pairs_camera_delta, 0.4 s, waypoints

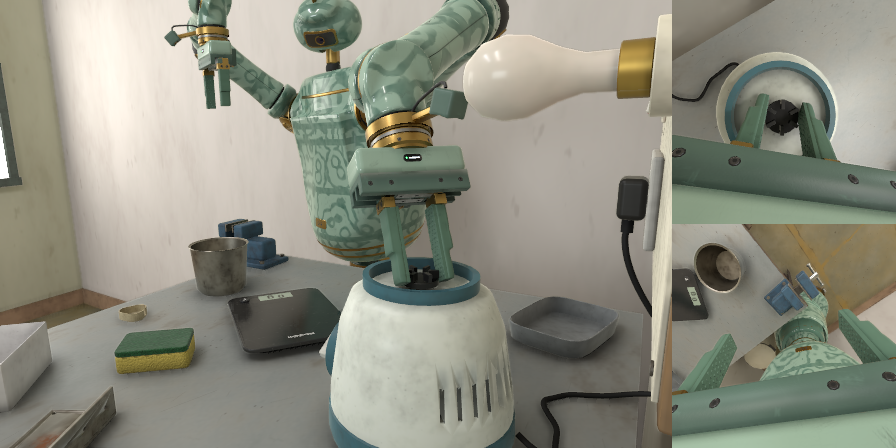R -263 -271 1037, 3 98 20, -48 -16 86, 110. L 83 44 447, 12 95 -28, -98 6 -20, 33. Camera 313, -3 -98 -20

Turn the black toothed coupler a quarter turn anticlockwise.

R: position x=+0 y=+0 z=+0 | L: position x=-1 y=+3 z=+1 rotation rx=-0.3 ry=-16.0 rz=-3.2 grip=-10
